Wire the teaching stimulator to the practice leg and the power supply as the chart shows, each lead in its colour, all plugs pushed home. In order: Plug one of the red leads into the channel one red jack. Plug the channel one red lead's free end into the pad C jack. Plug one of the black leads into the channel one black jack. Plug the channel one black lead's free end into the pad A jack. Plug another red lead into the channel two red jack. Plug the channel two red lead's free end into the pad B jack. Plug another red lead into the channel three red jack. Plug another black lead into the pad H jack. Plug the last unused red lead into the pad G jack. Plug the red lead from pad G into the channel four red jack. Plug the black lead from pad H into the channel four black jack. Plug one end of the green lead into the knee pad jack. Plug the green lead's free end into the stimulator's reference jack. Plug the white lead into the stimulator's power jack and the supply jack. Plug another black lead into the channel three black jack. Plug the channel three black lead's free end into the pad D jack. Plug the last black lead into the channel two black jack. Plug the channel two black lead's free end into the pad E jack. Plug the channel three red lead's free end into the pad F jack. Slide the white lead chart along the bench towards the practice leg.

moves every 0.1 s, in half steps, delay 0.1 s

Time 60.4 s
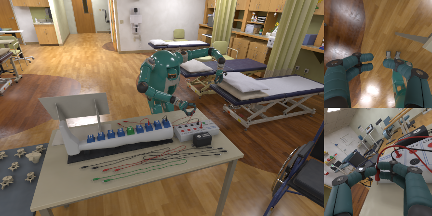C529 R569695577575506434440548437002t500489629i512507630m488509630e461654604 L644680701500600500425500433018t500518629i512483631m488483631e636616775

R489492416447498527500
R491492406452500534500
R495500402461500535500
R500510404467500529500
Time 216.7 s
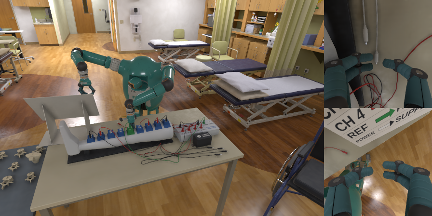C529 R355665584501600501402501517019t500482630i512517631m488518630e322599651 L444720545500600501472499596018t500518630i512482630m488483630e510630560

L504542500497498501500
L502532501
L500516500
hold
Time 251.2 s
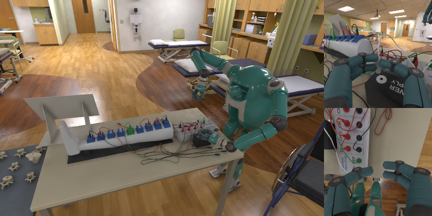C529 R572673588484599496460497592019t500482630i512518631m488517631e572594661 L568697519426496567567504574002t500511628i512493629m488491630e671652477

R492466503500556509500e512470481
R494472504498550510500e512474488
R496478505499540508500
R498486504499526506500
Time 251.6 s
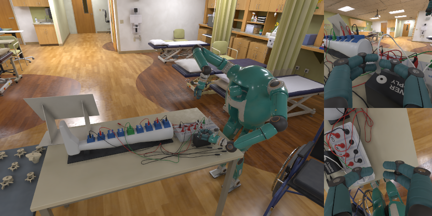C529 R570666589477597504502497600019t500482630i512518631m488517631e575588658 L568696519426496567567504574002t500511628i512493630m488491630e671652476

R499494502498512504500
hold
R500500500
hold
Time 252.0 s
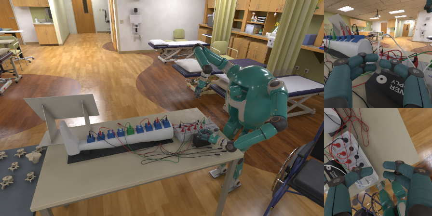C529 R570664589475597506515498599019t500482630i512518631m488517631e576586657 L568697519426496567567504574002t500511628i512493630m488491629e671652477

L501502503
L502506505497500501500
L502510510
L501512512
L500512509
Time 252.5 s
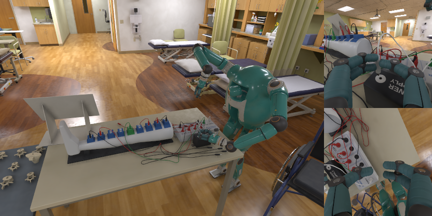C529 R570664589475597506514498599019t500482630i512518631m488517631e576586657 L569698520426497567567505574002t500511628i512493630m488491629e671653477

L500514504499500502500
L498514504
L498512504
L497508503
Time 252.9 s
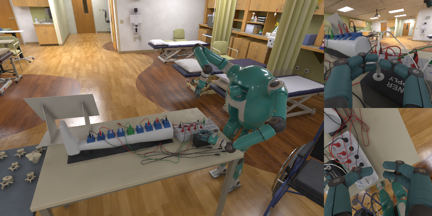C529 R570664589475597506514498599019t500482630i512518631m488517631e576586657 L568701521426496567567506574002t500511628i512493630m488491629e670655478

L497508501
L499508502
L499510502
L500510500
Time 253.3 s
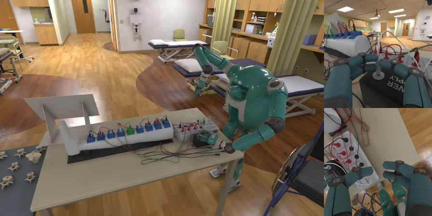C529 R570664589475597506514498599019t500482630i512518631m488517631e576586657 L568702522426496567567506574002t500510628i512492630m488491629e669657479

hold
hold
L500508500
L500512500
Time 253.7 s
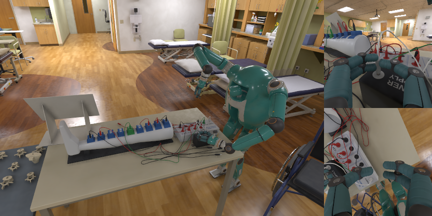C529 R570664589475597506514498599019t500482630i512518631m488517631e576586657 L568702522426496567567506574002t500510628i512492630m488491629e669657479

L502520501
L503526499
L503530499499500497500
L503528499
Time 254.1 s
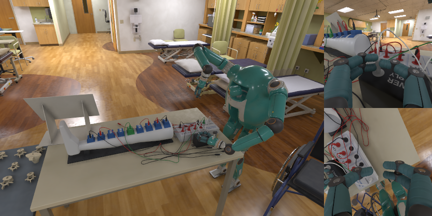C529 R570664589475597506514498599019t500482630i512518631m488517631e576586657 L568704522426495567567507574002t500510628i512492630m488491629e669658480

L503532499
L503532499
L503532499
hold
hold
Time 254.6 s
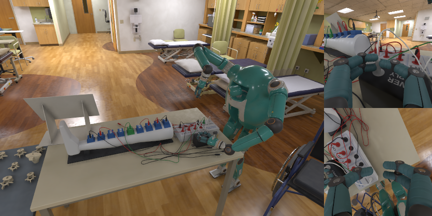C529 R570664589475597506514498599019t500482630i512518631m488517631e576586657 L568704522426495567567507574002t500510628i512492630m488491629e668659480

L500512500499500497500t500483489i500514491m500515492
L502520501t500487491i500510493m500511494
L502518501499500497500t500497497i500501497m500502498
L505514498t500506501i500492500m500494500
L521510483499498497500t500508502i500491501m500492501
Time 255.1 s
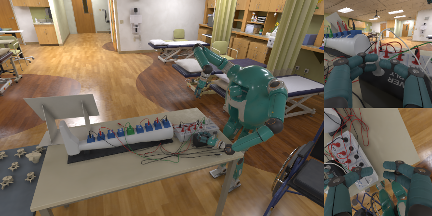C529 R570664589475597506514498599019t500482630i512518631m488517631e576586657 L568705522426496567567506574004t500511628i512491630m488490630e669658479

L538496464499496497500t500509502i500491501m500492501
L556472442499492493500t500504501m500496501
L567450427499486488500t500501500i500498500
L564434423496478483500i500501500m500501500
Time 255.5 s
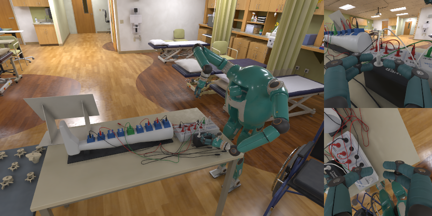C529 R569664589475597506514498599019t500482630i512518631m488517631e576586657 L576703514424499565565505576020t500519630i512482631m488482630e677653474

L555422424495472481500
L550412421494472480500
L550410421494474480500
L545412426492476483500
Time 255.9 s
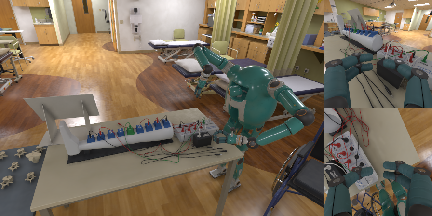C529 R570664589475597506514498599019t500482630i512518631m488517631e576586657 L588686497413513548549500587019t500519630i512483630m488483630e698633467

L541420431493478486500
L534436443494482489500
L524454460495488491500
L511476479498494495500
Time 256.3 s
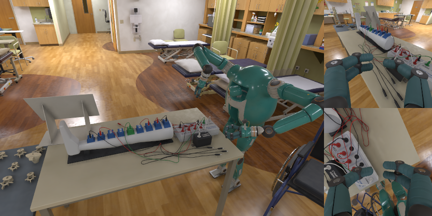C529 R570664589475597506514498599019t500482630i512518631m488517631e576586657 L597669481409525532533500594019t500519630i512483630m488483630e714615469

hold
hold
hold
B500500501
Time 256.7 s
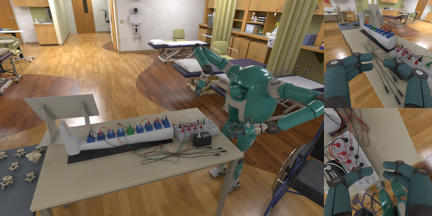C529 R570664589475597506514498599019t500482630i512518631m488517631e576586657 L599666479409528530531500595019t500519630i512483630m488483630e717613470

B503500507
B508499519
B513498533
L497504497 B518497546
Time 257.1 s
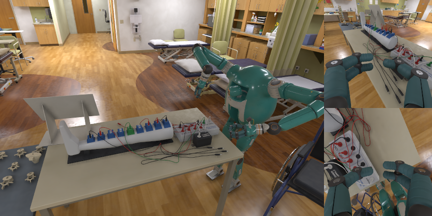C529 R569664586475597505512498599019t500482630i512518631m488517631e573586654 L601666476408528527528500596019t500519630i512483630m488483630e719613471

B522496557
B525496565
B527497569
B528497572
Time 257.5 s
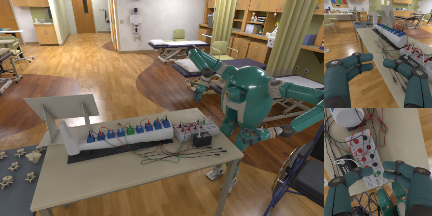C529 R565664565474597501495498600019t500482630i512518631m488517631e558586632 L614666461405528512512500599019t500519630i512483630m488483630e732613476

B528496573
B527496570
B525497564
B521497555
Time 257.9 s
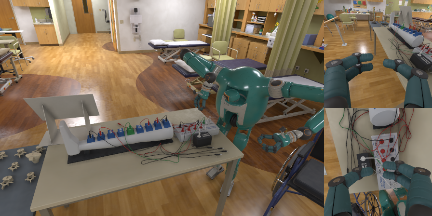C529 R565664535475597495473498596019t500482630i512518631m488517631e543586600 L636666445404528490490500600019t500519630i512483630m488483630e747613486

B517498545
B513498533
B507499520
hold
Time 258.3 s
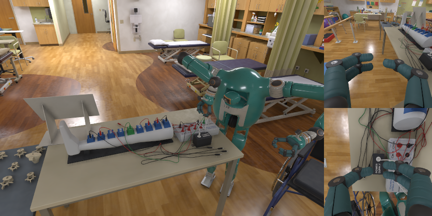C529 R569664516476597492460498592019t500482630i512518631m488517631e538586578 L652666438407528477476500597019t500519630i512483630m488483630e756613493

hold
hold
hold
hold
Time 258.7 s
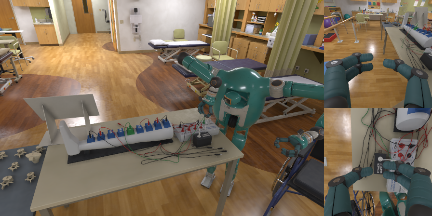C529 R569664515476597491459498591019t500482630i512518631m488517631e538586576 L654666438407528476475500597019t500519630i512483630m488483630e757613494

R516508488501502498500
R535520476500504496500
R548540466501506494500
R554558460501510492500
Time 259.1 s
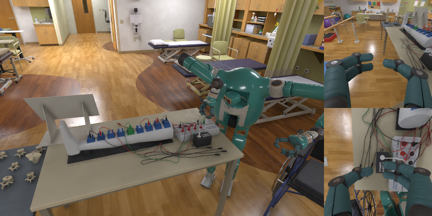C529 R573666513477597492460498592019t500482630i512518631m488517631e540587572 L653666438407528476475500597019t500519630i512483630m488483630e757613494

R559574456501514487500
R559586456502516486500
R555590459502518486500e532558437
R554592460503518484500e531562444
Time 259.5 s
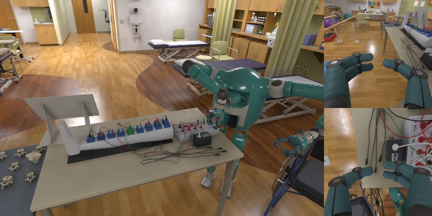C529 R586682504485599495469500595019t500482630i512518631m488517631e546597557 L653666437407528476475500597019t500519630i512483630m488483630e757613494

R552594462503516484500e530570452
R546598464502516486500
R540594469500514489500
R530590476501510492500
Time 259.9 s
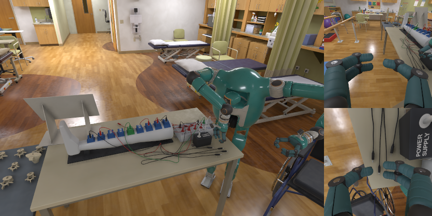C529 R597702495496600499482500598019t500482630i512518631m488517631e554612545 L653666437407528476475500597019t500519630i512483630m488483630e757613494

R516574483501506494500
R501554492
R497528497
hold
